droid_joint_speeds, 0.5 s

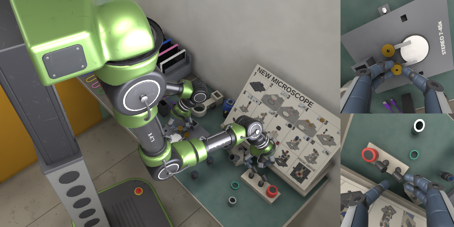R joints -2 4 82 -30 -56 -130, 539 -250 845, 0 0 -100, -79 61 0, 30, tips 0 -24 146, 12 23 147, -12 23 146. L joints -21 7 63 5 -111 8, 383 93 768, 0 0 -100, -97 23 0, 16, tips 0 18 144, 12 -15 146, -12 -15 146. Torso joints 764. Base. Camera -59 -692 1991, 28 56 -78, 89 -45 0

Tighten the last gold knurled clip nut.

[0.00, 0.00, 0.00, 0.00, 0.00, 0.00, 0.76, 0.000, 0.000, 0.000, 0.000, 0.000, 0.000, 0.000, 0.000, 0.000, 0.07, -0.02, 0.02, 0.26, 0.06, 0.39, 0.84, 0.000, 0.009, 0.001, 0.000, -0.009, 0.003, 0.000, -0.009, 0.002, 0.000, 0.000, 0.000, 0.000]
